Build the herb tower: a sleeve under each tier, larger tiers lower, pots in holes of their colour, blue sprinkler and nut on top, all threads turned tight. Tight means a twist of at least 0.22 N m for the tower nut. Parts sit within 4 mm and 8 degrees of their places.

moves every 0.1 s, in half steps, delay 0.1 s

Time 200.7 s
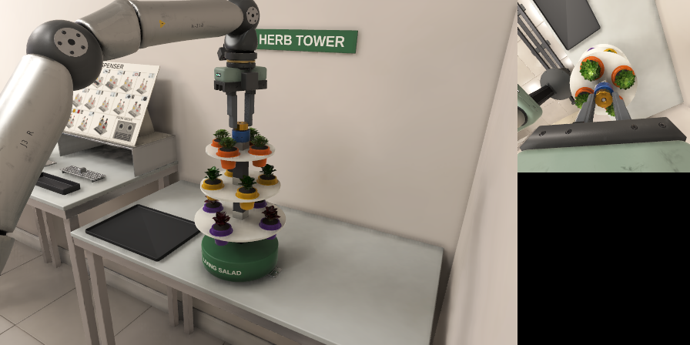C520 R492549456500600500591499541031e429509393

R502502500502610500500
R500502500502610502500
R500502500500612502500
R500500500500586502500e490510515
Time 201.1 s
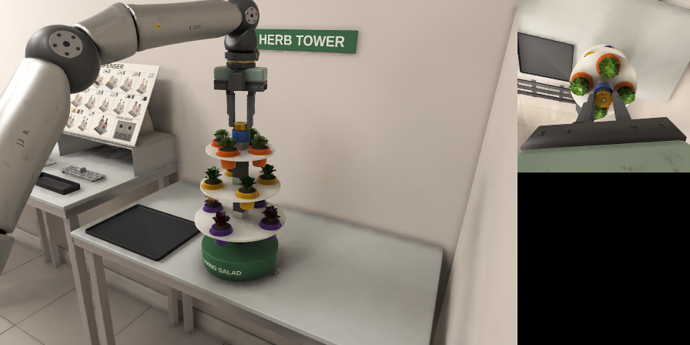C520 R492549456501600501591500460031e427511395

R500500500500540500500
R500500500500510500500
hold
hold
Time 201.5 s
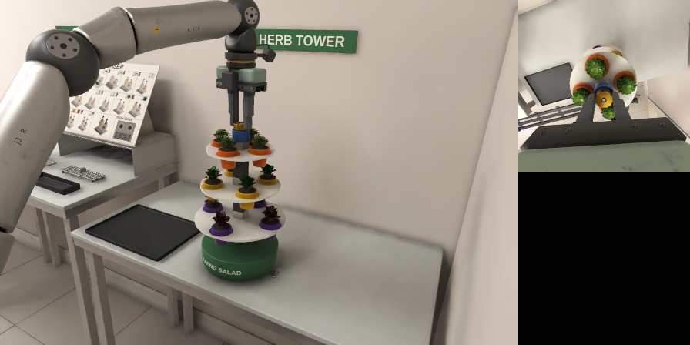C520 R492549456501600501576500435031e426511397

R500500500500500500511
hold
hold
hold
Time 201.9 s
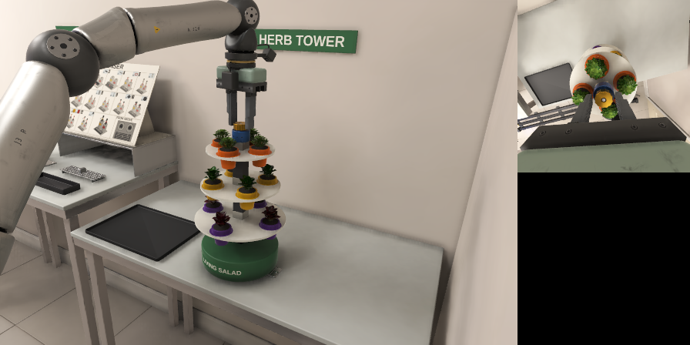C520 R492549456501600501576500435042e426511397

R500500500500474500500
R500500500500430500500
R502500498500400500500
R502500500500390500500
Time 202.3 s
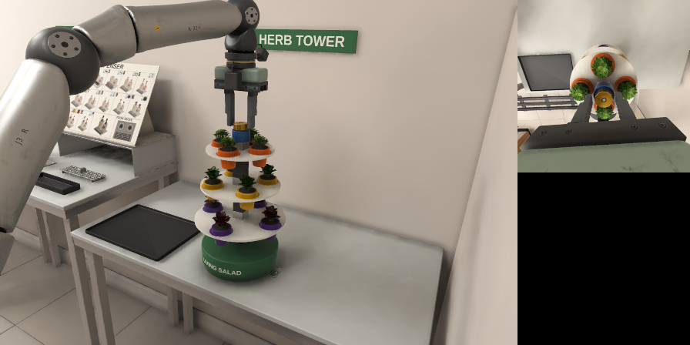C520 R492549456500600501594500465042e427511396

R500500500500390498500
R498500500500390498500
R498500500500390500500
R502500500500390500500
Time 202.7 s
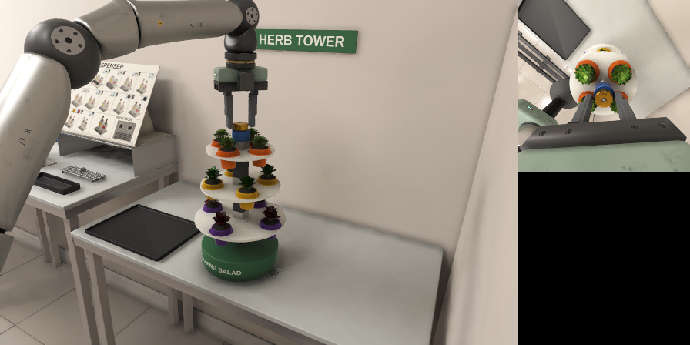C520 R492549456501600501589499546042e429508392

R502500500500390500500e509496491
R500500500500390500500
R500500500500390498500
R500500500500390498500
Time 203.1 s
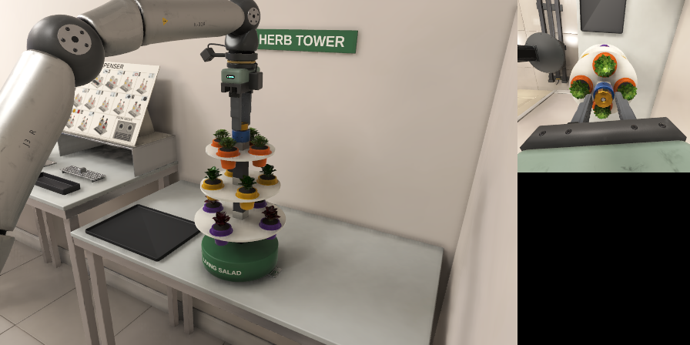C520 R492549456500600501515499599042e432506389

R500500500498390500500
R500500500498390500500
R500500498500390500500
R500500500500390500500
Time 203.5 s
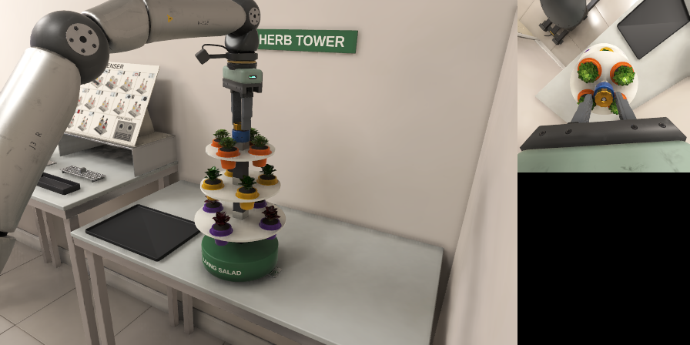C520 R492549455500600501437500578042e435505387

R500500500500388500500
R500500500500390498500
R500500500500390498500e505498493
R500500500500390500500
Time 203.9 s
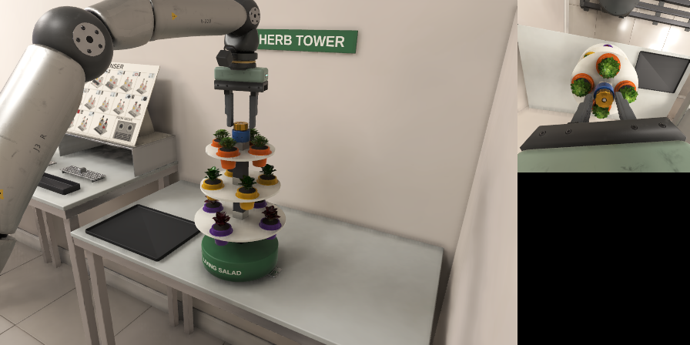C520 R492549456501600500400501505042e438504384

R500500500500390500500
R500500500500390498500
R500500502500390498500
R500500500500388500500
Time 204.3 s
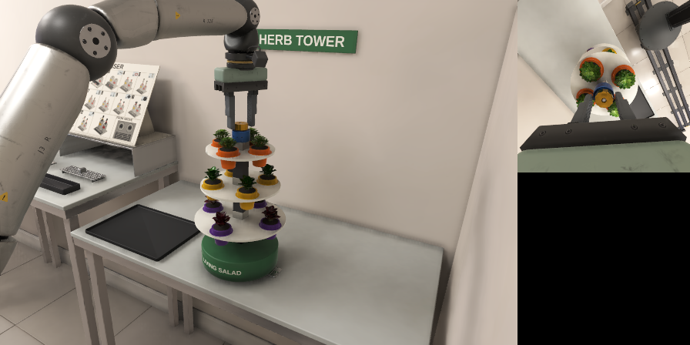C520 R492549456501600501422501437042e439504383

R500500498500390500500
R500500500500390498500
R500500500500414498500
R500500500500460500500
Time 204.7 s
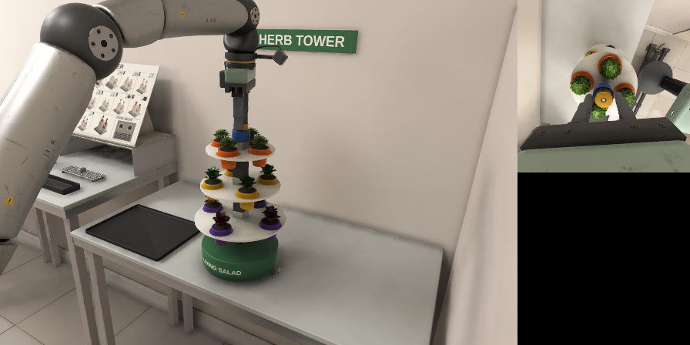C520 R492549455501600501498501400042e443503380

R500500500500490500500
hold
R500500500500500500483
hold
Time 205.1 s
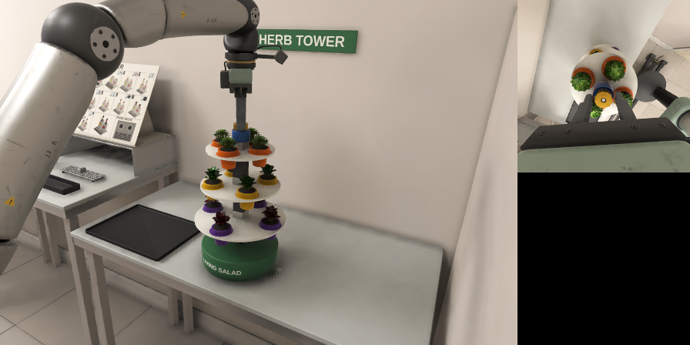C520 R492549456501600501503501400037e443503380

hold
hold
R500500500500526500492
R500500500500570502500
R500500500500600502500e485502512
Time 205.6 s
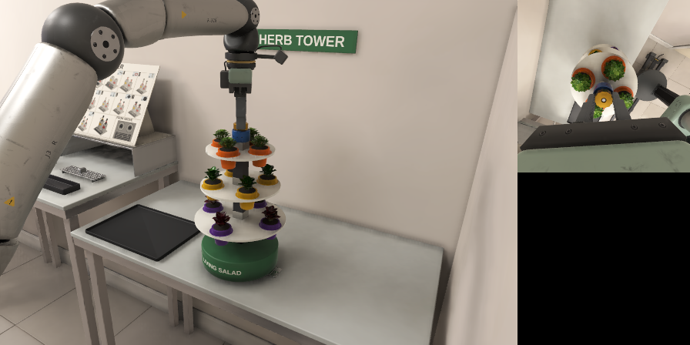C520 R492549456501600501488501401031e442504381

R500500500500610500500
R500500500500610500500
R500500500500610500500
R500500502500610502500
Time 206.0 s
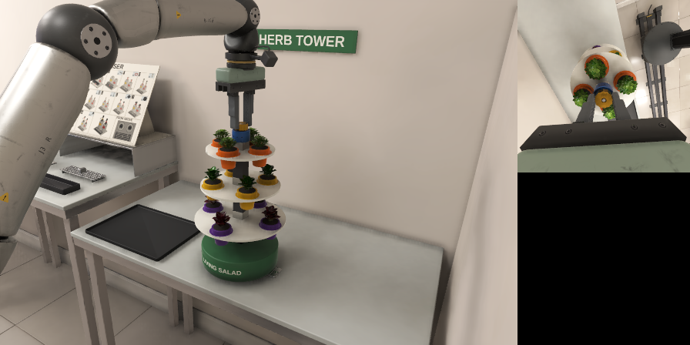C520 R492549455501600501419501441031e439504383

R500500502500612502500
R500500502500612502500
R500500502502610502500
R500500502502610500500
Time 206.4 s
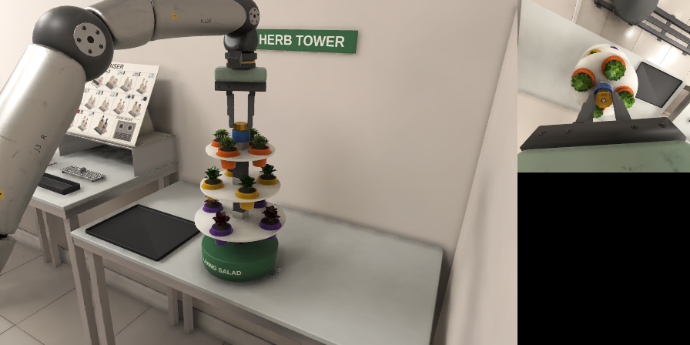C520 R492549455500600500401500511031e437504385

R502500502502610500500e485508514
R502500502502610502500
R502500502502610502500
R502500502502612500500
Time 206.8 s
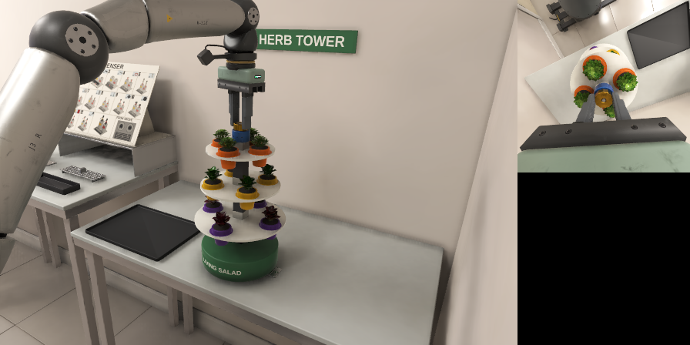C520 R492549455500600500450500586031e434506388

R502500502502612500500
R502500500502610500500
R502500500502610500500
R502500500502610500500
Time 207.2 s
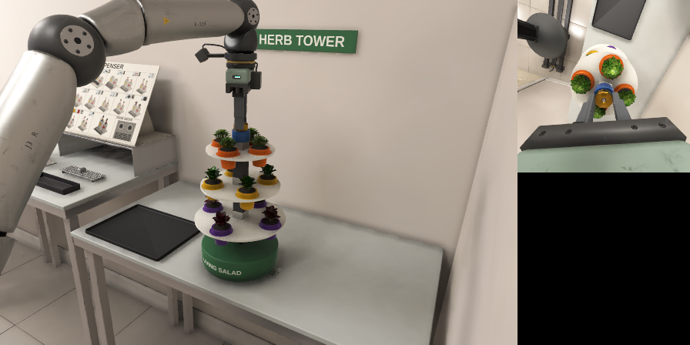C520 R492549456500600500520500598031e432507389

R502500500502610500500
R502500500502612500500e484508516
R502500498500612500500
R502500498500610500500
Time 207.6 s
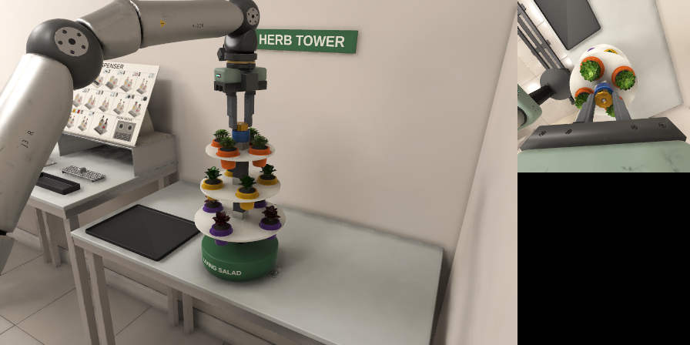C520 R492549456500600501591499541031e429509393

R502500498500610500500
R502500498500610502500
R500500498500610502500
R500500498500586500500
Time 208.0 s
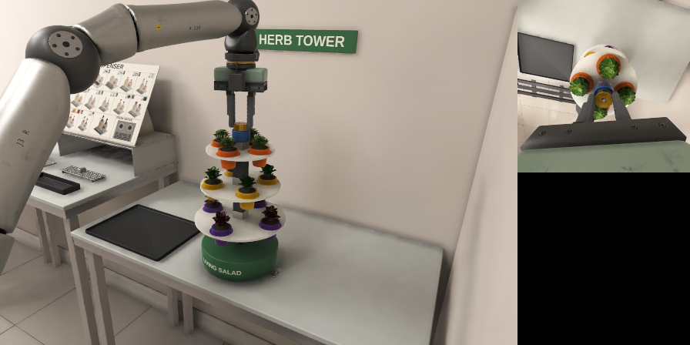C520 R492549456501600501592500460031e427511396

R500500498500542500500
hold
hold
R500500498500500500511
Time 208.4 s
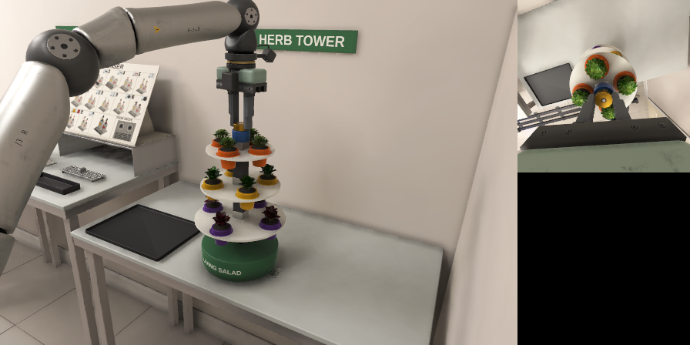C520 R492549456501600501576500435031e427511396

hold
hold
hold
R500502502500492500500
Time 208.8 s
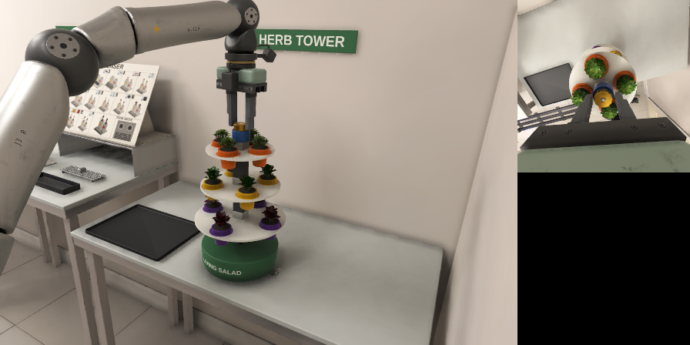C520 R492549455501600501576500435042e427511396

R500500500500456500500
R500500500500416500500
R500500498500400500500e505492491
R500500500500398500500
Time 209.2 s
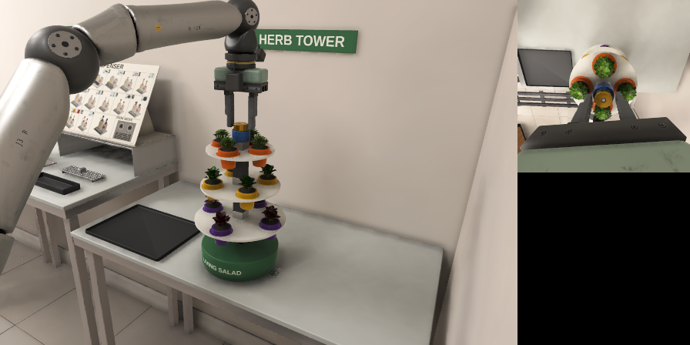C520 R493549455500600501598500481042e428510394

R498500502500396500500
R500500500500396498500
R500500500500396498500
R500498500500396500500
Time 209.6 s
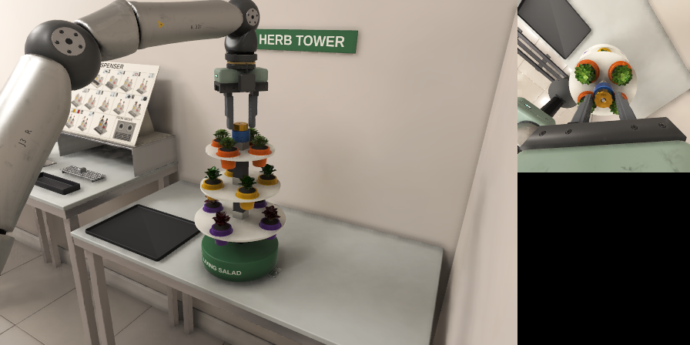C520 R492550456501600501588499548042e429508392

R502500500500398500500
R500500500500398500500
R500500498500396498500
R500500500500396498500
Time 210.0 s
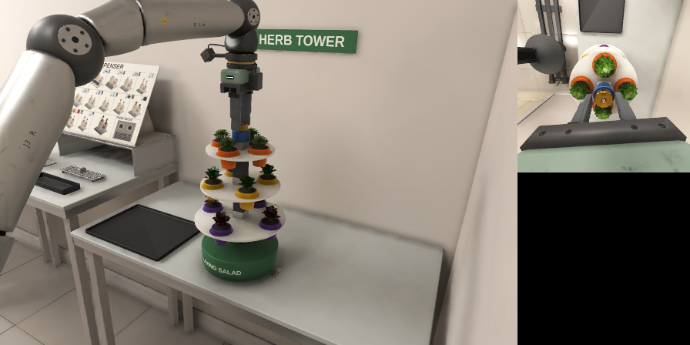C520 R492549456500600501528499596042e432507389

R500500500498396500500
R500500500498396500500e508498495
R500500500500396500500
R498500500500398500500
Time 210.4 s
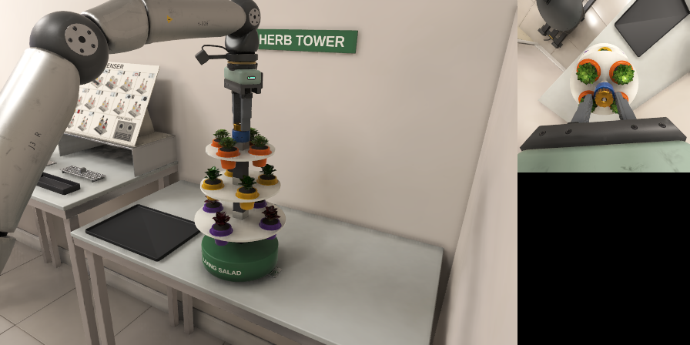C520 R492549456500600501443499582042e435505387

R502500500500398498500
R500500500500396498500
R500500500500396500500
R500500500500404500500
